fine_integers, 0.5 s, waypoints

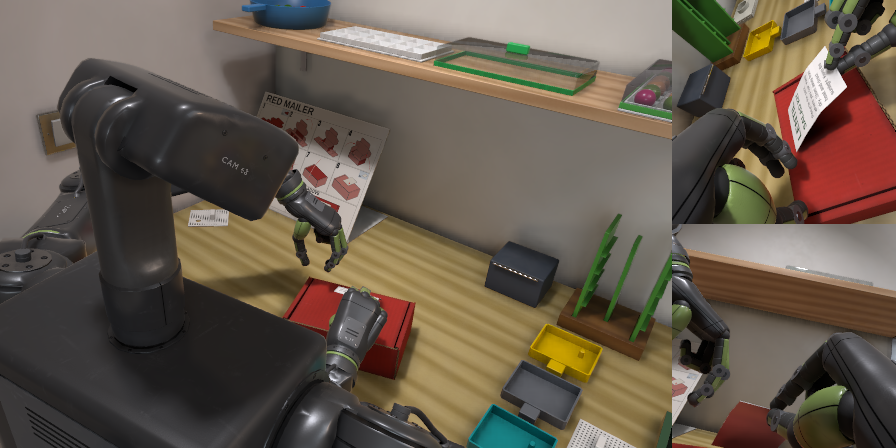R 449 -5 145, 87 34 -34, 42 -19 89, 0, tips 15 40 124, 17 51 125, 7 45 64, -10 43 57, -22 41 52. L 520 108 138, -1 1 -100, -34 94 1, 29, tips 15 -25 124, 23 -69 125, 7 -68 125, -10 -40 66, -22 -39 59. Base. Camera -228 -303 715, 77 39 -50, 48 -88 6
44909,-453,14531,15595,16152,14252,0,1481,4003,12387,1671,5088,12520,653,4482,6394,-986,4293,5674,-2216,4115,5176,52036,10819,13756,5364,-30895,-136,2861,1507,-2483,12393,2326,-6869,12537,654,-6819,12489,-990,-4002,6595,-2157,-3916,5949,0,0,0

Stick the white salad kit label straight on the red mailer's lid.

45735,-791,13947,15102,16129,13697,0,1890,4647,12185,1748,4537,12322,655,4482,6339,-992,4301,5674,-2187,4110,5184,52051,10815,13749,5362,-30894,-139,2895,1519,-2459,12396,2338,-6842,12526,657,-6837,12495,-1029,-4008,6621,-2138,-3924,5949,20,1,1
